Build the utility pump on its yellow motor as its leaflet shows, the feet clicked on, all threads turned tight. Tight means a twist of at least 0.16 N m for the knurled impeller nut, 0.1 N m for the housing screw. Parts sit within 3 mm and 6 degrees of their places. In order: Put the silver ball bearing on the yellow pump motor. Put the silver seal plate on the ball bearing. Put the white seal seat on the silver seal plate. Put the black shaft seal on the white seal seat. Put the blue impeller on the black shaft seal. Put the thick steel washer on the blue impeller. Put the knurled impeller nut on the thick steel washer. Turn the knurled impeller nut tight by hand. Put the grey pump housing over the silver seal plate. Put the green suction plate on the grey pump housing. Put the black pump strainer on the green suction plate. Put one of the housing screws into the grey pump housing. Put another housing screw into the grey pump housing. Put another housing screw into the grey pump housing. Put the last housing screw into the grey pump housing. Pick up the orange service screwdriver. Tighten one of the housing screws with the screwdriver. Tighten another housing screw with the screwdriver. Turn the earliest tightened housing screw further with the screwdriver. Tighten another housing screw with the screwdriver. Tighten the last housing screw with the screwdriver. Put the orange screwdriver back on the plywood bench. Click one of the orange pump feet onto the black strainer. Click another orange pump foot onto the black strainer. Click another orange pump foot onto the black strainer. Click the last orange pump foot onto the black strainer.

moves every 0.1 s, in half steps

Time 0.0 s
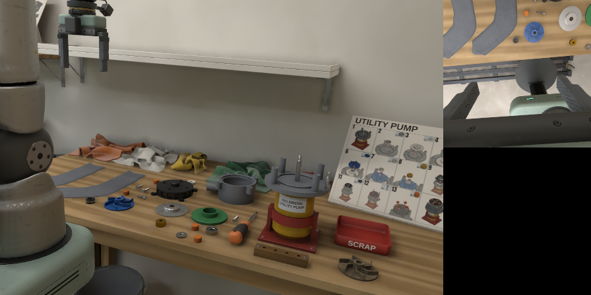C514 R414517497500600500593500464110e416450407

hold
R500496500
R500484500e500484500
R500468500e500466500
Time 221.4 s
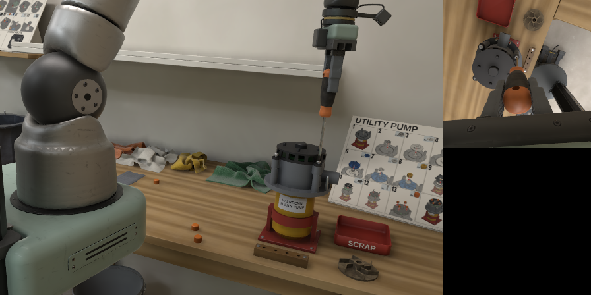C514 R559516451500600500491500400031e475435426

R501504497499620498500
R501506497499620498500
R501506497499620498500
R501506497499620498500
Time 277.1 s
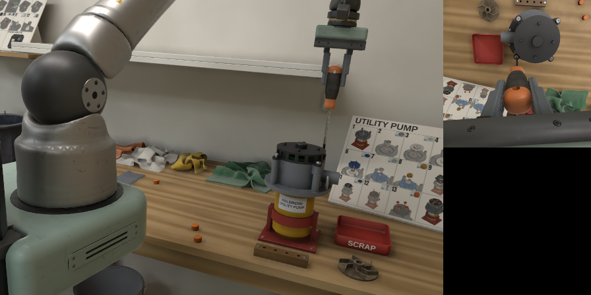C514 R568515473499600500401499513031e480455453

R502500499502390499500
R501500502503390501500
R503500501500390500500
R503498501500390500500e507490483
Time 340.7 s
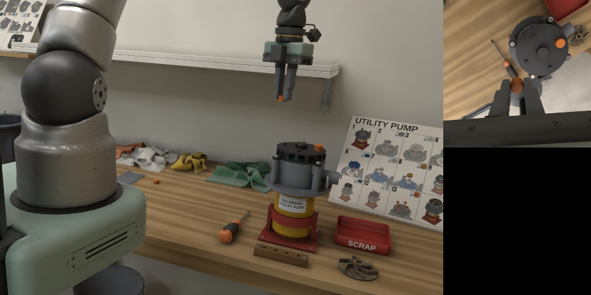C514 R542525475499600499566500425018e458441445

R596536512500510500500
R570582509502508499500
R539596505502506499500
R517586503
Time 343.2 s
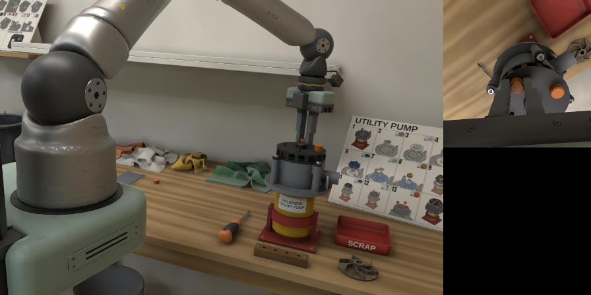C514 R556552476500600500561500421018e475457458

R500502500500500500508
hold
hold
R500498500
R500490500
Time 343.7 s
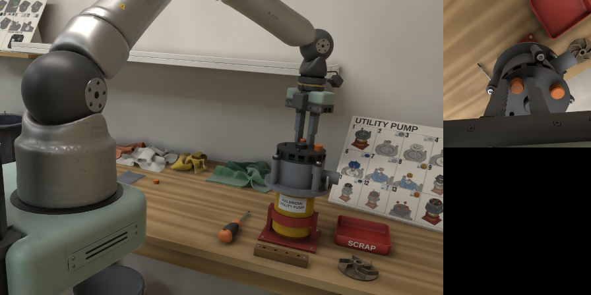C514 R556552476500600500561500421026e475457458

R500478500
R498470501
R492464506500498500500
R464462525500492500500e465482498
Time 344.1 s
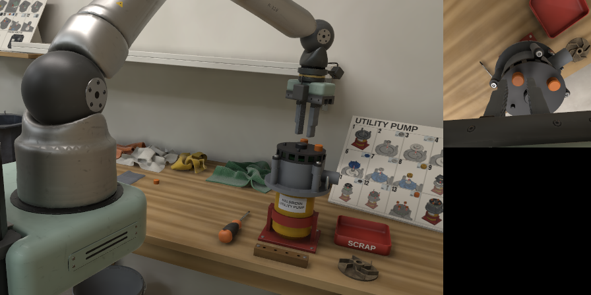C514 R555546477500600500561500421026e473455456

R433466548500488500511e444478500
R411492564500484500500e437482503
R402522568500480500500e439492509
R399542570500478500500e443500516
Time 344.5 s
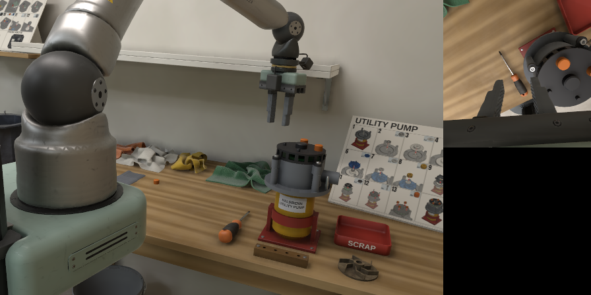C514 R540543488500600500569500427037e460451457

R401548569500478500500e448508518
R402554568500476500500e454514519
R404558567501474502500e457518522
R406558566501474502500
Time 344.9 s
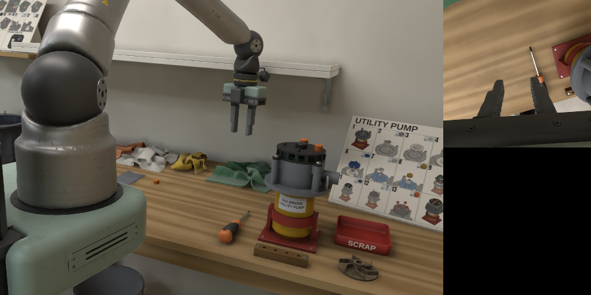C514 R518554503500600500581500441037e449454461

R406560566500474500500
R406562566500472500500
R407564564500472500500e462536526
R407564564500474500500e459542530
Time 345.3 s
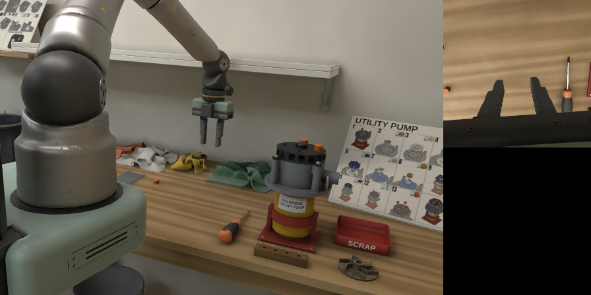C514 R495569519500600499592500461037e441461467

R406564566503474501500e461546529
R408564565503476501500
R409564564500478500500
R408564565500478500500
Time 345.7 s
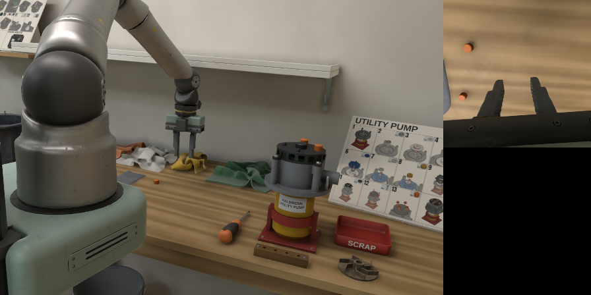C514 R475583534500600499598500479037e433472474

R410566562502480499500
R420560555503484501500
R433552545501490502500e474560520
R457538531500494500500
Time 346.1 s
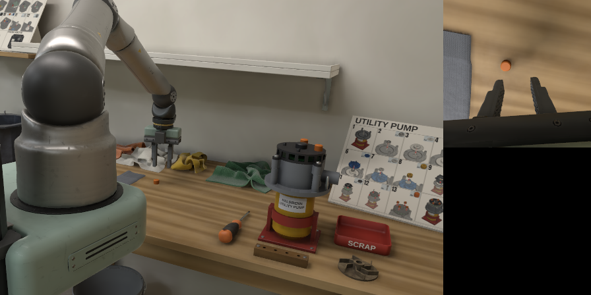C514 R457596546499600500600501491037e427485479

R475526517500496500500
R490512507
hold
hold
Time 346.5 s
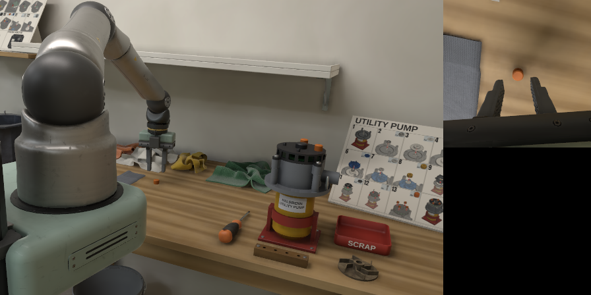C514 R454600548499600499600501492037e425489480

hold
hold
hold
R502514499502498499500
R502530499
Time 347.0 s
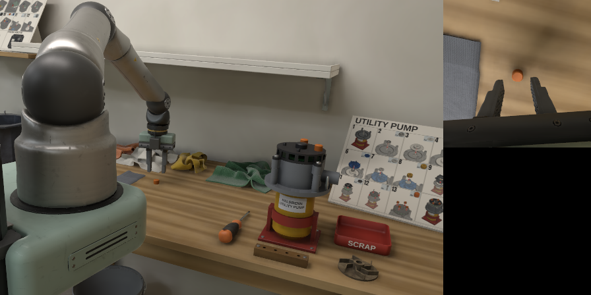C514 R454602548500600500600500493037e425490480

R502538499
R502536499
R499532498
R499524498
